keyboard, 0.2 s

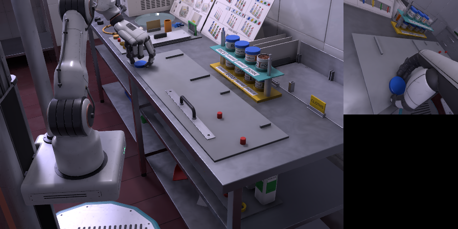R -181 693 1586, 0 100 0, 89 0 -45, 60, tips 21 26 177, 34 108 178, 9 108 178, -14 57 92, -30 56 83. Camera 722, -3 53 85, 100 5 0

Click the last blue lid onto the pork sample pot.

> x18 thumb 0 1 0 index 0 -1 0 middle 0 -1 0 ring 1 0 -3 little 0 1 -3
